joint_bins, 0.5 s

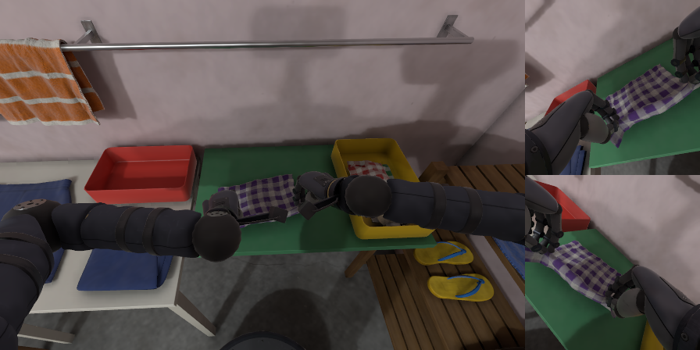R joints 64 52 -87 128 30 -58 68, 460 -99 903, 5 14 -99, 92 37 10, 0, tips 15 44 122, 22 55 126, 4 53 125, -12 49 122, -27 51 109. L joints 57 31 -88 132 15 -106 105, 418 64 902, 13 -7 -99, -96 -24 -11, 0, tips 16 -45 121, 22 -58 125, 5 -56 124, -13 -53 121, -28 -55 110. Torso joints 710. Base. Head 0 50. Camera 127 0 1417, 64 0 -77, 0 -100 0

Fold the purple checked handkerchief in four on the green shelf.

154 104 130 88 197 116 98 1 128 128 128 128 128 128 128 128 128 128 128 128 128 128 128 138 142 159 106 186 161 101 0 128 128 128 128 128 128 128 128 128 128 129 128 128 128 128 128 128 128 128 128 128
